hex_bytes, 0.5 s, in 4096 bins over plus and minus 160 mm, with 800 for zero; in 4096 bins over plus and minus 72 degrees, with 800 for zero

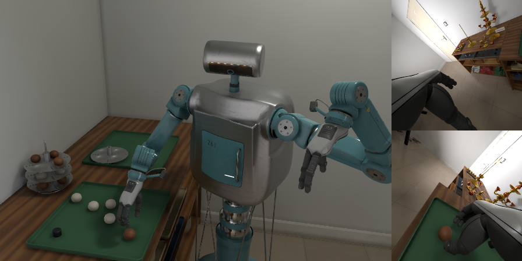R -207 763 1028, 0 100 0, -46 0 -89, 45, tips 15 17 124, 21 77 125, 4 77 125. L 307 439 778, 0 100 0, 65 0 76, 96, tips 15 12 123, 21 -106 124, 4 -106 125. Base. Camera 841, 1 38 92, 100 -2 0

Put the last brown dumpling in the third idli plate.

7E789AA0880080080096F7FF83E8008017CC8008007CC801800800800800800800000800800800800800800800800800800800800
